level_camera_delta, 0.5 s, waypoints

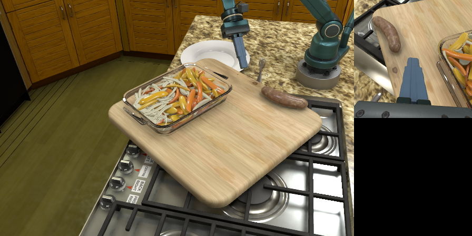R 178 627 976, 18 68 -71, -97 -2 -26, 0. Camera 770, -3 65 76, 100 5 0

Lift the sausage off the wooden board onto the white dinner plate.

R579496402487459494500
